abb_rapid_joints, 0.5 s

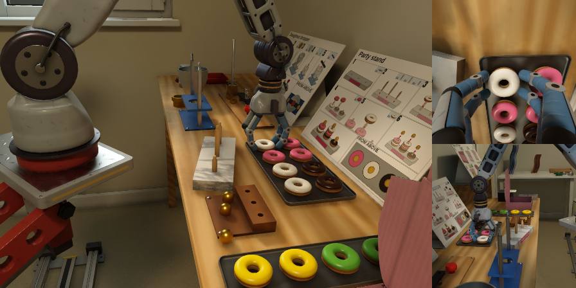R joints 29 39 112 1 30 10, 740 -249 26, 0 0 -100, 77 -64 0, 51, tips 19 -33 147, 18 34 147, -18 34 147, -18 -34 147. Torso joints 398. Base. Camera -20 -662 402, 72 56 -41, 62 -79 2
MoveAbsJ [28.9,38.5,111.6,0.6,29.8,10.4], vmax, fine, tool0;
g_MoveTo 50.6;
Set_thumb [18.8,-32.9,146.9];
Set_index [18.4,33.7,146.9];
Set_middle [-18.4,33.7,146.7];
Set_ring [-18.4,-33.8,146.8];
Set_torso [397.6];
Set_base [0.0,0.0,0.0];

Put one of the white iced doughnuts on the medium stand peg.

MoveAbsJ [28.9,38.9,111.6,0.6,29.4,10.4], vmax, fine, tool0;
g_MoveTo 28.2;
Set_thumb [18.8,-26.0,145.6];
Set_index [18.4,25.4,145.5];
Set_middle [-18.4,26.0,145.3];
Set_ring [-18.4,-24.4,145.4];
Set_base [-0.2,-0.2,0.0];
